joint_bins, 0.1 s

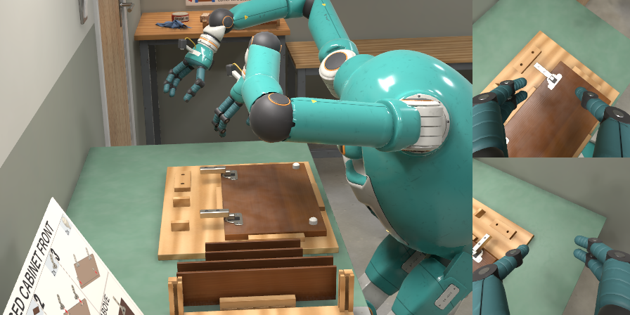R joints 85 125 -55 117 -60 44 -98, 509 -388 984, 59 28 -76, 43 -90 0, 70, tips 0 -44 144, 12 44 145, -12 43 145. L joints 123 40 -59 116 -93 82 -47, 409 -103 978, 22 -41 -88, -88 -47 -1, 76, tips 0 47 145, 12 -46 147, -12 -46 147. Torso joints 355. Base. Camera 756 1678 1585, -18 -92 -36, -98 20 -3

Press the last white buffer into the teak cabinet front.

128 128 128 128 128 128 128 142 128 128 128 128 128 128 128 128 128 127 129 129 129 127 127 129 153 128 128 128 128 128 128 128 128 128 128 128 128 128
